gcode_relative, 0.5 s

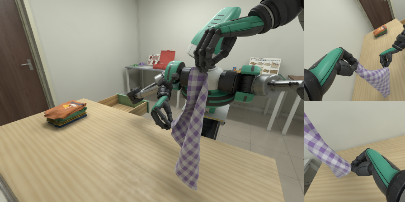R 503 -28 987, 32 72 -62, 93 -37 4, 0, tips 14 42 125, 21 52 126, 4 49 126, -13 47 122, -27 49 110. L 549 86 1225, 13 -30 -95, -39 86 -32, 0, tips 16 -49 120, 21 -56 125, 4 -55 125, -13 -51 121, -27 -53 109. Base. Camera 940 172 1286, -78 -50 -38, -54 84 -1

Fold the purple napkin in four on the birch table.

T1 G91 G1 X11.6 Y-33.2 Z19.4 A-4.3 B-0.4 C4.8 S0.0
T2 G91 G1 X-0.4 Y4.9 Z-13.2 A0.4 B0.0 C1.2 S0.0
